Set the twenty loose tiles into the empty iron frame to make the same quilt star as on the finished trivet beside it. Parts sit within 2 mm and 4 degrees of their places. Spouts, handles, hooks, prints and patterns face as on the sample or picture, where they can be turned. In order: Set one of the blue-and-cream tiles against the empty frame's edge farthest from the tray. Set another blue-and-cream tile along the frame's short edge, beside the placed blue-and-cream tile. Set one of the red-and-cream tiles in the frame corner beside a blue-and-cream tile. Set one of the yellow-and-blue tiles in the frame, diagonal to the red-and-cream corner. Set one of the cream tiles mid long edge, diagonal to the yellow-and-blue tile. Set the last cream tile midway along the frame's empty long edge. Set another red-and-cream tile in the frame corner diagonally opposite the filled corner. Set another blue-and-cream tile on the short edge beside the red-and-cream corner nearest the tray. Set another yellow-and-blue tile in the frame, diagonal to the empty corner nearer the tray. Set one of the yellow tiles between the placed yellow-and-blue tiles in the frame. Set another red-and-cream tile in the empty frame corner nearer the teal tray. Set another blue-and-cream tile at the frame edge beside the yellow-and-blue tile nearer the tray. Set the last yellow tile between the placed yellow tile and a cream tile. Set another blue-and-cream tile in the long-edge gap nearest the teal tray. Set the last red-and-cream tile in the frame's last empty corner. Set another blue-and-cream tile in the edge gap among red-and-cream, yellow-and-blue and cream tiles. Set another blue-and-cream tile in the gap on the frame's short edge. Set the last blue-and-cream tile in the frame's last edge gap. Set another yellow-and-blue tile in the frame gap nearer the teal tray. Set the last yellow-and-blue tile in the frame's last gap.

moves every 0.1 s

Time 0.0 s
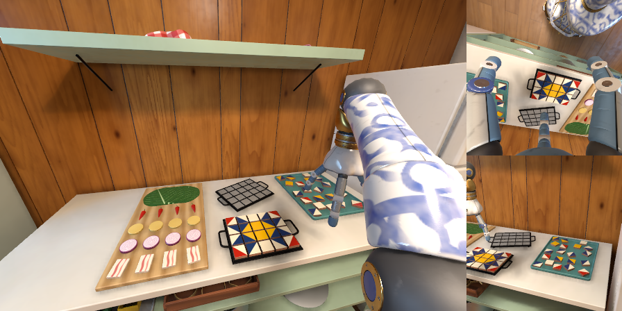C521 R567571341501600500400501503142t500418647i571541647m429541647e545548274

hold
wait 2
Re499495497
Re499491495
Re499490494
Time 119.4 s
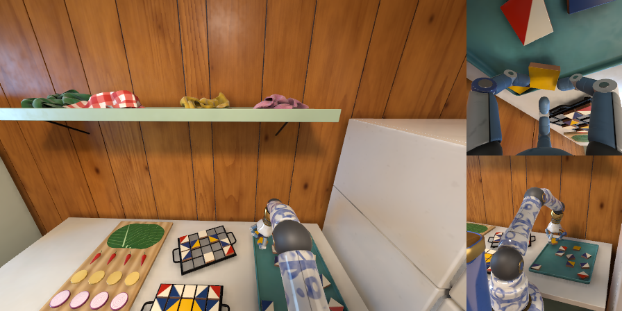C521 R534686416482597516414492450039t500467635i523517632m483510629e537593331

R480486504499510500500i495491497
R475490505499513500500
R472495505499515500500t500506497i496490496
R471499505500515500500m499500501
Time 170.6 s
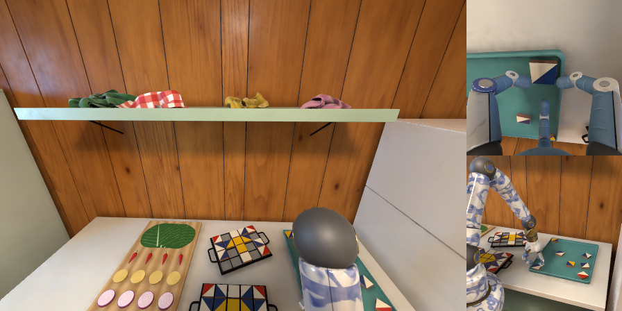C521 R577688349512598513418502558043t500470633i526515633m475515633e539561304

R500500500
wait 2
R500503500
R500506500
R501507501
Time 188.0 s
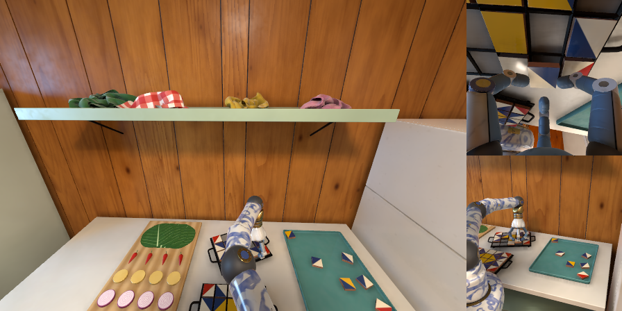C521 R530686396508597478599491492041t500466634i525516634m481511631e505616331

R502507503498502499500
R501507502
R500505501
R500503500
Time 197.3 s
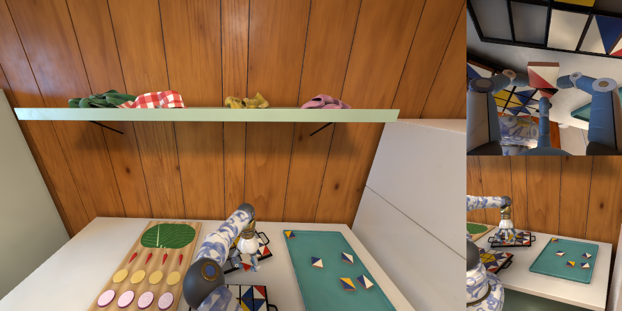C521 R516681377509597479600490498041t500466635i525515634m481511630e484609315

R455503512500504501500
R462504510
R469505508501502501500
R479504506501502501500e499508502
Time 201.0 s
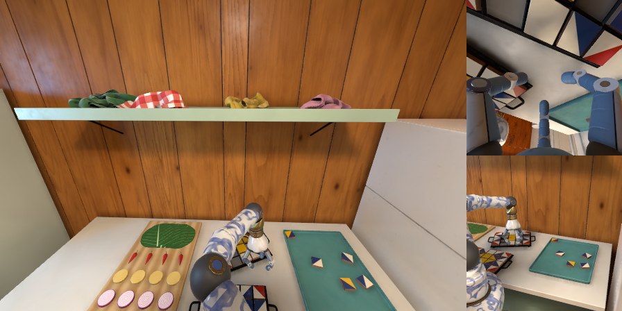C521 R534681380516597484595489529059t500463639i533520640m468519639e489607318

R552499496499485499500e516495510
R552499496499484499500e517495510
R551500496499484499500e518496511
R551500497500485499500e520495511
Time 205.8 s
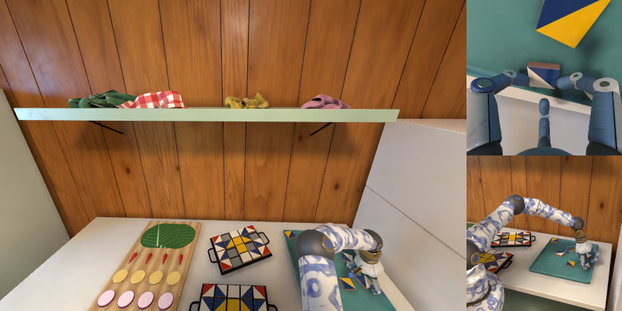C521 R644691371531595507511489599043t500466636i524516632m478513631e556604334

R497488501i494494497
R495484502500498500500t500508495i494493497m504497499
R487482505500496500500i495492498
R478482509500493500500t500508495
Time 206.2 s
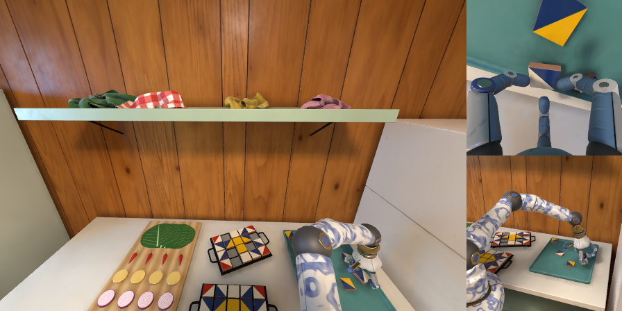C521 R640684373531595509507488599039t500467635i524517633m483509629e553600333

R467486514500490501500
R459491517500488501500e472486496
R454495518500486500500t500505497i495490496m499501501e469488496
R451498519500485500500i496490496e471489495
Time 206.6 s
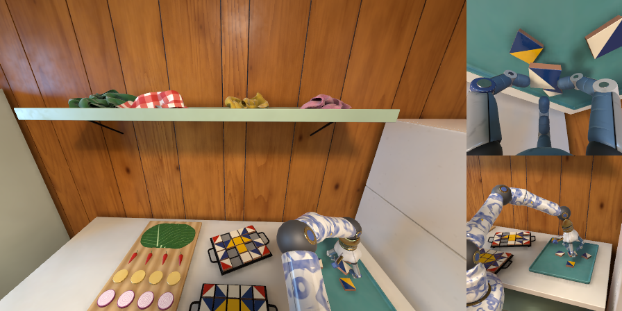C521 R622681381528595515488488599039t500467634i525517634m483510630e541593331

R451500519500485501500t500505498i496491497m498501501e474490494
R451500520500486501500t500505498i496492497m498501501
R451500519499486501500
R452499519500485500500
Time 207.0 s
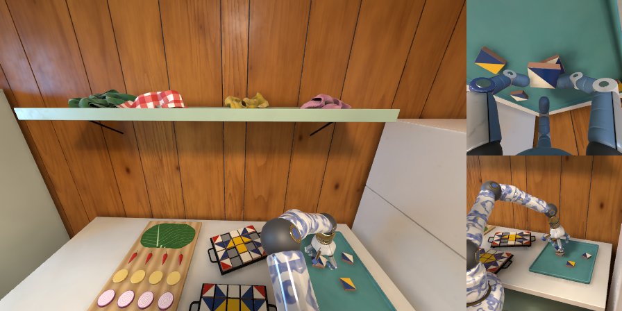C521 R600681389524595520466489593041t500466634i525516634m481511631e530589328

R452500519500485501500e479496494
R451500519500485501500
R451500519500485501500
R451499519500485501500i495492496m501500499
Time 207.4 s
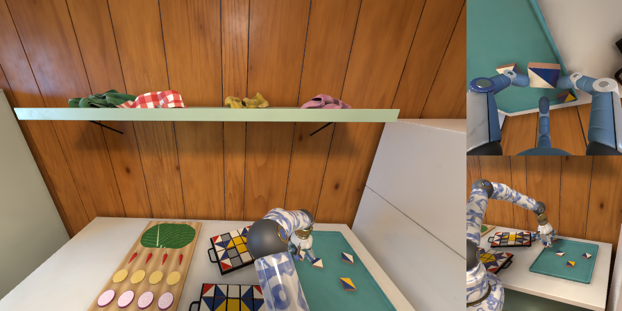C521 R578681398518595525446488583041t500466634i525516634m481511631e521587325

R452499519500485500500
R451500519500485500500t500506497e483503497
R451500519499485501500e484505497
R451500519499485501500e487505498
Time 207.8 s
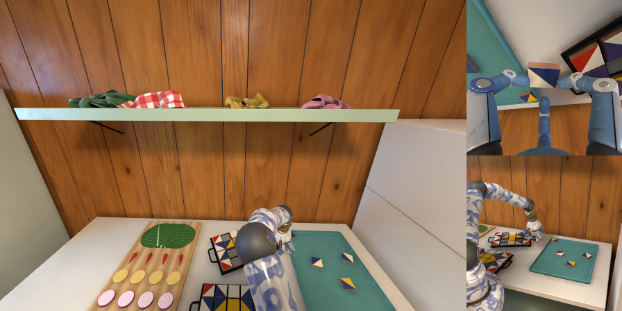C521 R556681406511596527428489569041t500466634i525516634m482511630e514588324

R451499518500486501500i495491496e488505498
R451499518500486501500e489507499
R451500518500485501500e490509501
R452500519500485500500t500507497
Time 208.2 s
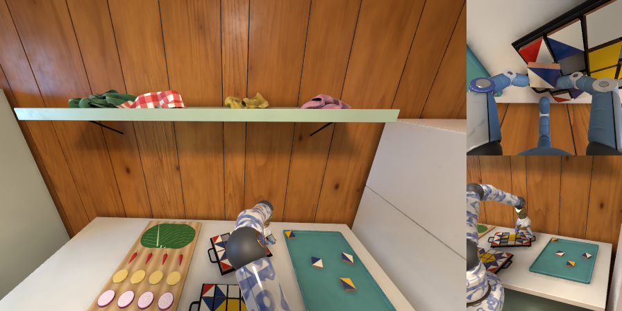C521 R534681414505596528415489551041t500466634i525516634m482511630e509592323

R451499518500485500500
R451500518500485501500
R452500518500485501500
R452500518500485501500
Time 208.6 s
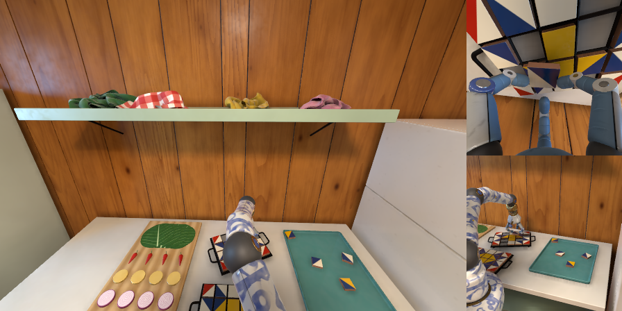C521 R512681422498596528405490531041t500466634i525516634m482511630e506598326

R453501517500485501500
R457503516501486501500
R463505513501489501500
R470505511500491501500
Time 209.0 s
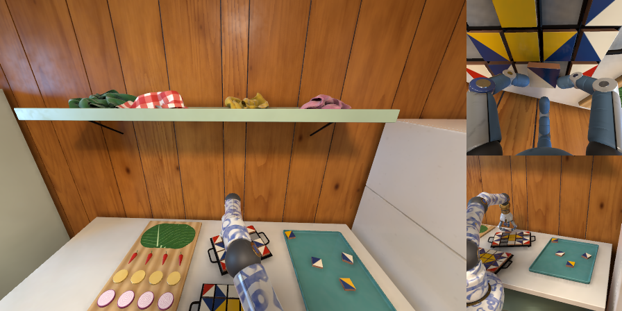C521 R493683428493596527401489512041t500466634i525516634m482511630e508610331

R480504508500494501500
R489504505500496501500
R495502502
R498501501
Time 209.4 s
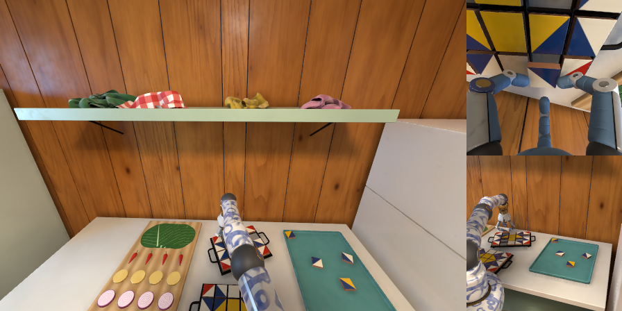C521 R489684430491596526401489507041t500466634i525516634m482511630e511619334

hold
hold
hold
R499503500501500499500
R498506499502500498500
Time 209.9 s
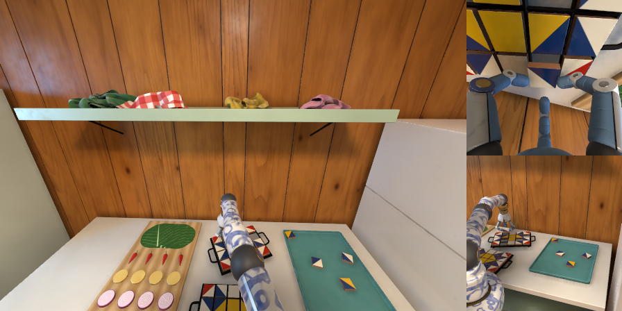C521 R488685430491596527401489507041t500466634i525516634m482511630e510619334

R498508498502500498500
R499509498
R500507499501500499500
R500505500
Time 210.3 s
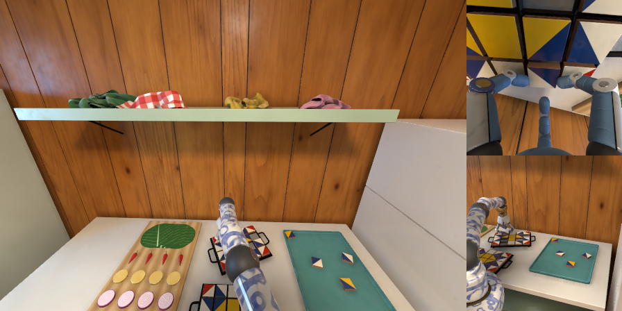C521 R488689430493595529401491507041t500466634i525516634m482511630e507617332

hold
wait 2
Rt500505498i496494497
R500499500t500502499i499498499
R500498500t500499501i501500500
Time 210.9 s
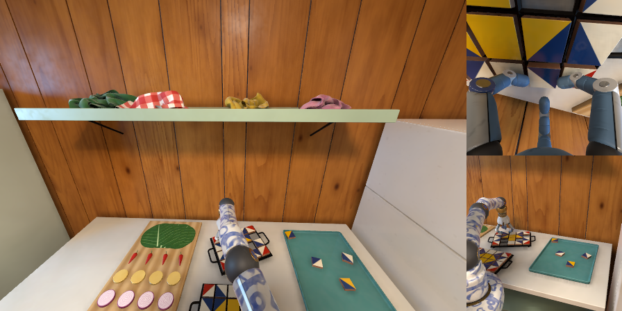C521 R488689430493595529401491507041t500466634i526516634m482511630e507618332

R500497500t500498502i501501500m499501500
R500496500i502501500m498501500
R500495500t500496505i506503504m490506505
R502492499500501500500t500494506i507503506m487507509
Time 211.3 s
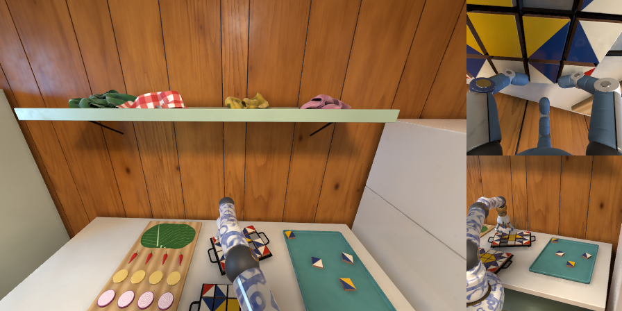C521 R488688430493595529401491507047t500463637i528517634m479512631e507617332

R506489498t500497504m489506508e496491496
R514488495500502500500t500500501
R522490493499504500500i500500501m497502502
R533491490499506500500
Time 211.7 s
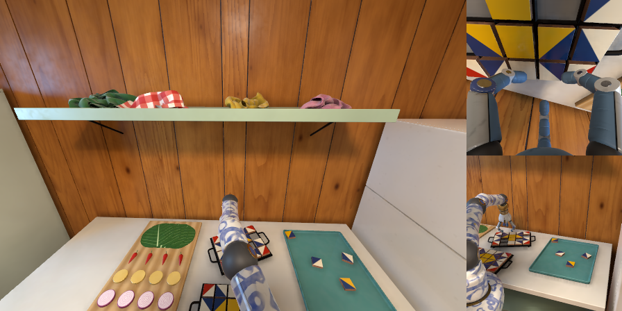C521 R494683428494595529401491511060t500461641i533519640m468518639e506610330

R542494488499508500500t500502498
R546497486499509500500
R549499485499509500500t500500499e505480494
R550500485499509499500
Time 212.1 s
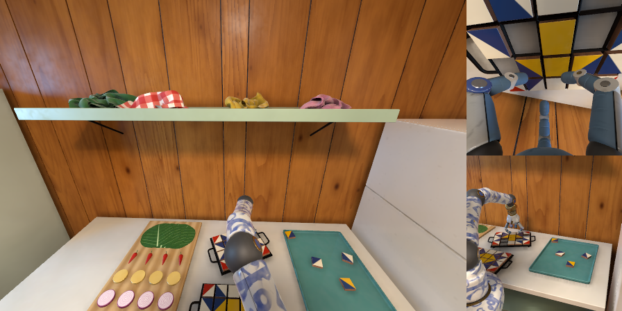C521 R514681422497596529403490523060t500463639i533519640m467519639e507598326

R549500485499509499500
R549500486499510500500
R549499486499509500500
R549499485499509499500e513491500
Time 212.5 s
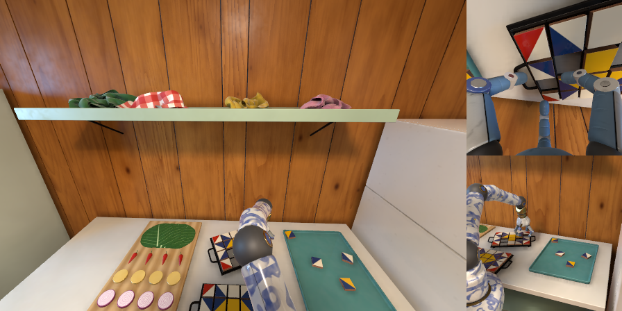C521 R536681416501596528407490536060t500462639i533519640m467519639e514592326

R550500485499509499500e513494501
R549500485499509500500e516495503
R550500485499509500500
R549500485499509500500
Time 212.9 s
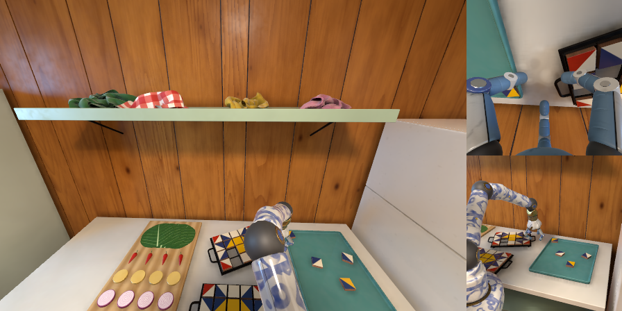C521 R558681409505596526413491549060t500462639i533519640m467519639e521589326

R549500485499509500500
R549500485499509500500e519500504
R549501485499510500500e519503505
R547504486499509500500e521504505
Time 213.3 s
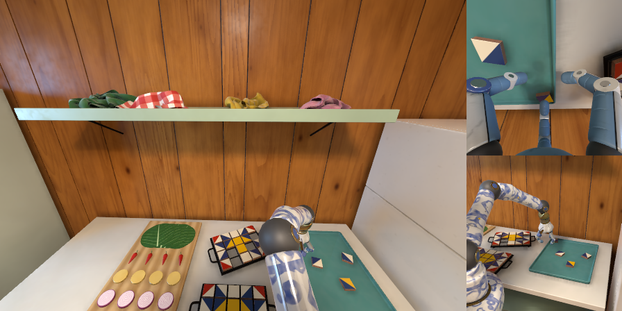C521 R580682403508597524421491561060t500462639i533519640m467519639e530588328

R545505487500508500500e522505505
R538507488500507500500
R530508490499506500500
R521507494499504499500
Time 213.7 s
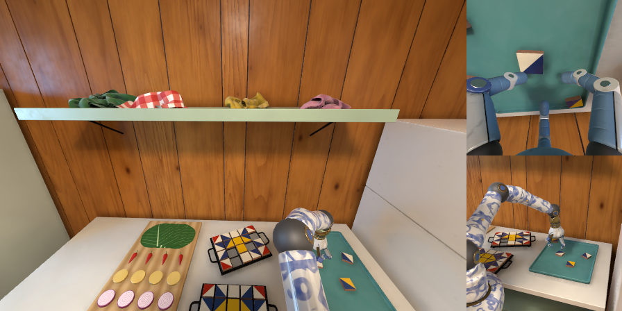C521 R597685397510597522428491569060t500462639i533519640m467519639e539591330

R513506496500502499500
R506504498
hold
hold
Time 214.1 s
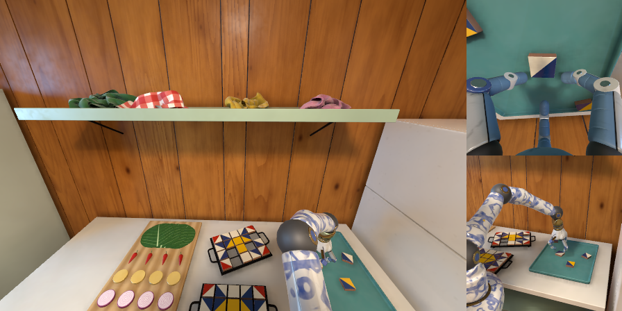C521 R600687396511597522429492570060t500462639i533519640m467519639e541592331

R500500500
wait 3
R501503499
R502507498501501499500
R502509498
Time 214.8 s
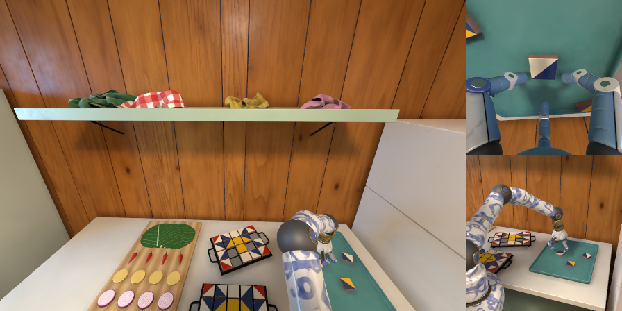C521 R601688396512597523430492571060t500462639i533519640m467519639e541592331

R501509498
R500508499
R500505500
hold
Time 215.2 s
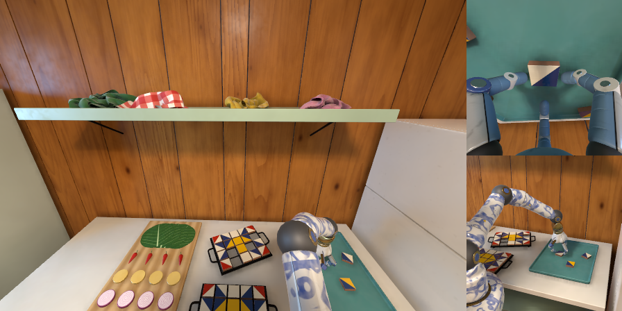C521 R601692396512597523430492571060t500462639i533519640m467519639e541593331

hold
R500500500
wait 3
Rt500504496i496497494m504497494
R499500500t500505494
R499501500499500500500i496498494m504498494
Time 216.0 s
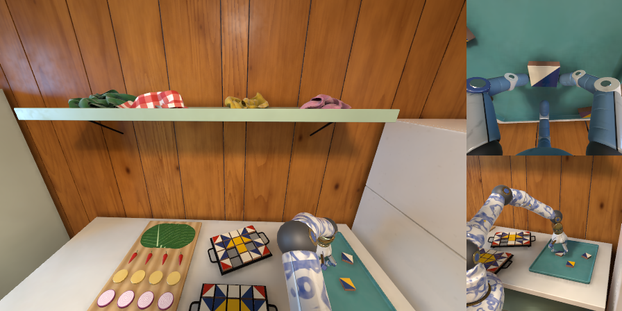C521 R601692396512597523430492571052t500465636i530517635m471517635e541594332

Rt500502498i496498498m504498498
R500501500t500501499i496498499m504498499
Rt500502499
Rt500502500i499499500m501500500
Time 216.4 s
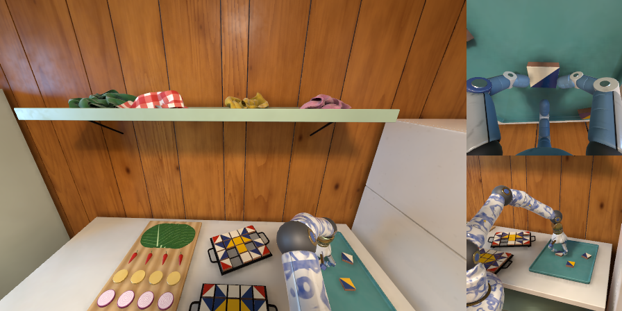C521 R601692396512597522430493571046t500467634i526515633m475515633e541594332

R500499499t500501502i496497498m503498498
R500496499t500504501i494495496m505497497
R500493500t500505499i492494495m507496496
R499488501t500507498m505497498
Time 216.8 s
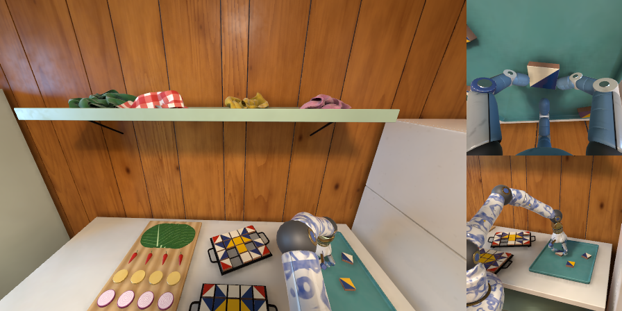C521 R601691396512597522430493571042t500466636i524516632m479512630e541593331

R495484503500499500500t500509495i493493497m504497499
R487483506500496500500i495492498
R479483511500494500500e488495497
R469486516500491501500e485498498
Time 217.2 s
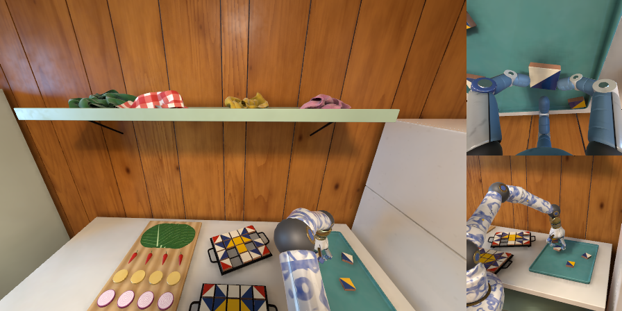C521 R595684399511597523426493567038t500467635i524518633m483509629e538590330

R461491520500489501500t500506496i495490496m500501500
R457496522499488500500t500505497i496490497m499501501
R455499523499487500500m498501501
R455500523500487501500i496491497m498501501
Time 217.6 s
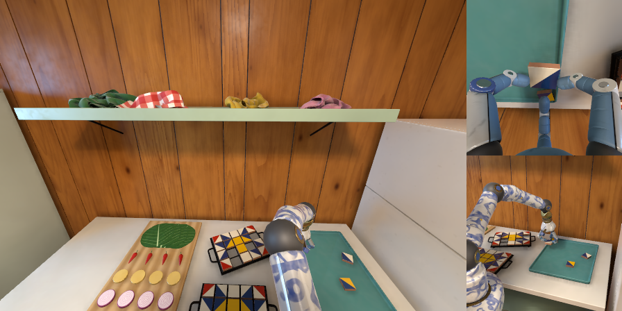C521 R577681408507597523415493553039t500466634i525516634m483510630e531591330

R455499522500487501500i496492497e488509504
R455499522500487501500e487512504
R454500523500487501500
R455500523500487501500i495491496
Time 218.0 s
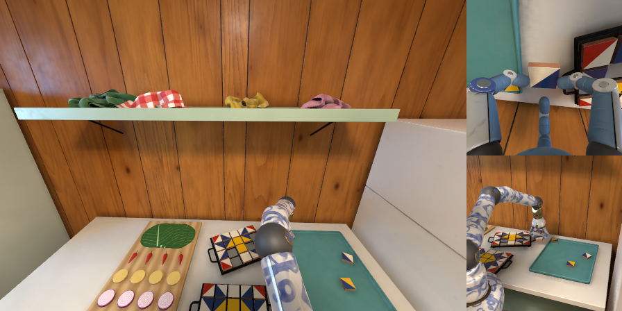C521 R557681418501597523407492535040t500467634i525516634m481511630e526596331

R456501523500487501500
R457502521500487501500
R460503520500488501500
R466504517500490500500
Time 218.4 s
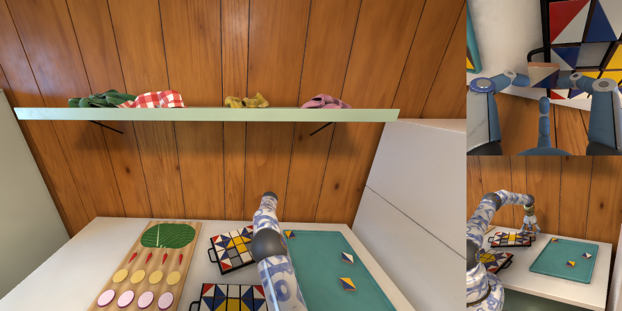C521 R537682427496597522402492517041t500466634i525516634m481511630e525605335

R473505514500492500500
R481504510500495501500
R489504506500497501500
R495502503
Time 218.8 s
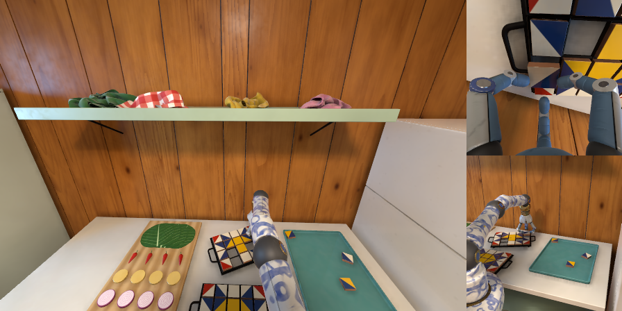C521 R528684432494598521401492508041t500466634i525516634m481511630e527615338

R498501501
hold
hold
hold
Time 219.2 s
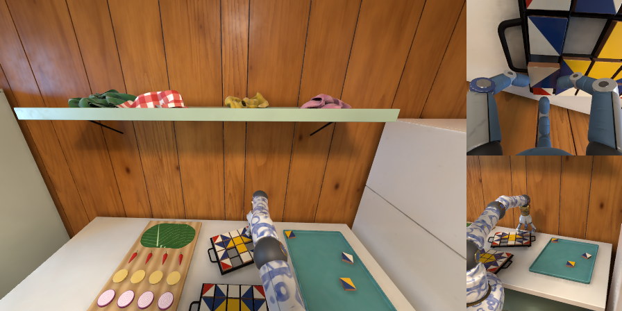C521 R528685432494597521401492508041t500466634i525516634m481511630e528615338

R500502499502500500500
R500506499503501499500
R500507499503502499500
R501508499
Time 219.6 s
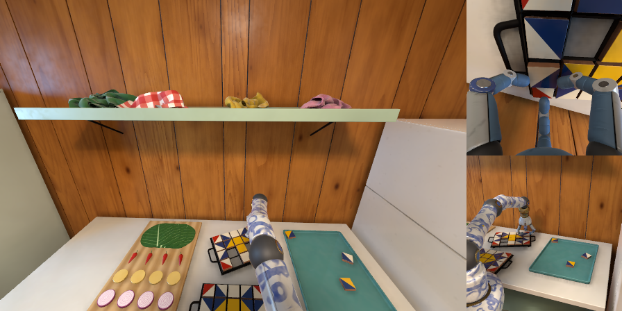C521 R528688432495597525401492509041t500466634i525516634m481511630e524612336

R501506499
R500504500
hold
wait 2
Rt500503499i498496498
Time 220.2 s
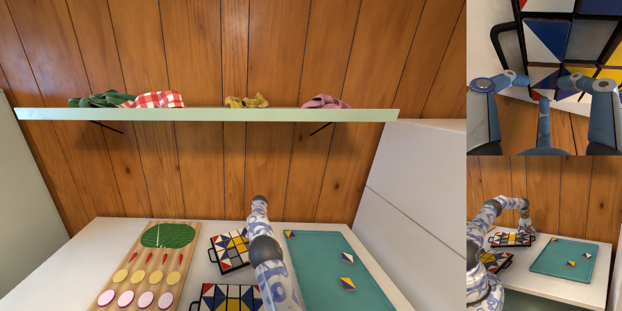C521 R528689432495597525401492509041t500466635i525516634m481511630e524613337

R500499500t500501500i499500500
R500498500t500499500i501501500m499501500
R500497500t500498502i502501500m498501500
R500496499t500496504i503501500m497501500
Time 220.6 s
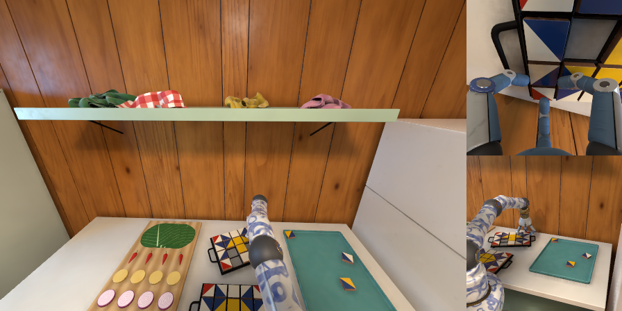C521 R528688432495597525401492509043t500465636i526517634m480511630e524612336

R501494499t500494507i508504506m488507508
R502492499i507503506m488507509
R506490499500501500500t500500501
R514489497500504500500t500502498i501500501e498492497
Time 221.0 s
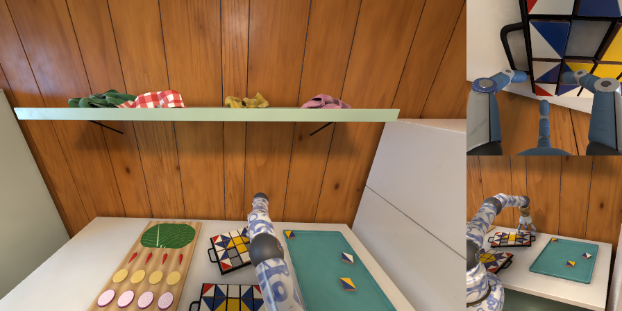C521 R530685431495597525401492511060t500461641i534520640m469518639e524610336

R523489494500506500500m498501501
R533491491500507500500t500499500
R543494489500509500500t500500499
R548497487500511500500t500500499i500499500
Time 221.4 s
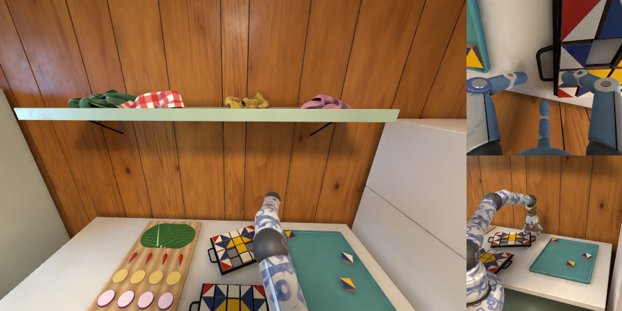C521 R546682427498597526403492523060t500462639i533520640m467519639e526604334

R549499486500511500500t500501500
R550499486499511500500t500500501
R550499487499511499500e515497500
R550500487500512499500e515499502
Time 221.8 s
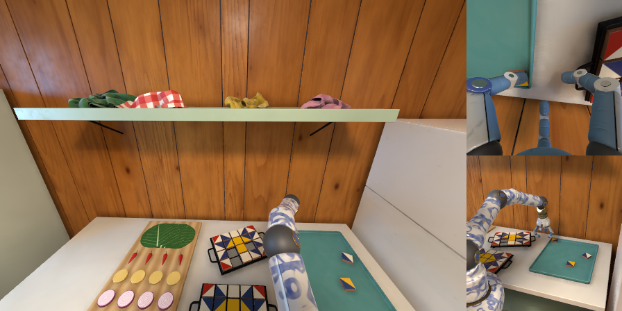C521 R568681421502597525408492539060t500462640i533519640m467519639e533600334

R550501487500512500500e518499500
R551500486500511500500e521500501
R550500486499511500500
R549500486499511500500
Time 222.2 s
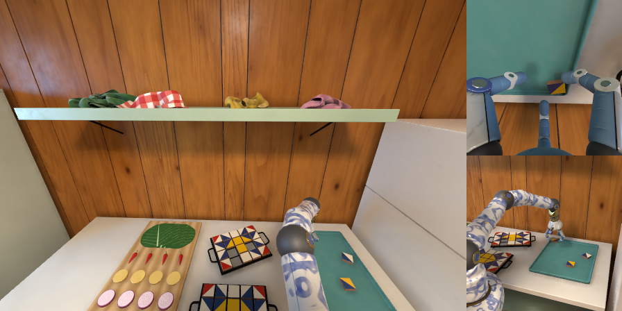C521 R590681415506597524417492555060t500462640i533519640m467519639e542600334

R550500486500511500500
R551499486500511500500
R550499487500512500500
R550501486500512499500e526512500
